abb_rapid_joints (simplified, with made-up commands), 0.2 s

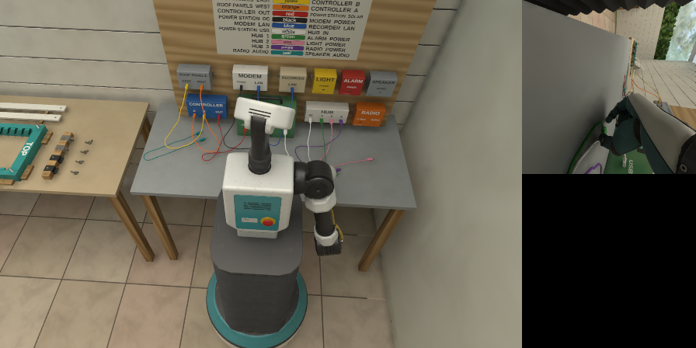R joints -14 15 124 60 -66 -114, 389 -137 835, 75 18 -63, -21 98 3, 11, tips 15 28 124, 16 66 125, 6 44 74, -10 40 66, -22 39 60. Torso joints 373. Base. Camera -655 -34 2168, 60 2 -80, 6 -100 1
MoveAbsJ [-14.3,14.7,123.9,60.2,-65.9,-114.0], v10, fine, tool0;
g_MoveTo 11.3;
Set_thumb [15.2,28.3,124.0];
Set_index [15.6,65.7,125.3];
Set_middle [6.3,43.5,74.2];
Set_ring [-10.0,40.4,66.1];
Set_little [-21.6,38.8,59.9];
Set_torso [372.8];
Set_base [0.0,0.0,0.0];

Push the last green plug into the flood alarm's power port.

MoveAbsJ [-12.2,13.3,122.2,59.4,-67.1,-114.2], v60, fine, tool0;
g_MoveTo 11.6;
Set_thumb [15.3,28.2,124.0];
Set_index [15.4,66.1,125.3];
Set_middle [6.2,44.2,74.3];
Set_ring [-10.0,40.5,66.8];
Set_little [-21.2,39.6,59.3];
Set_base [0.0,-0.1,0.0];
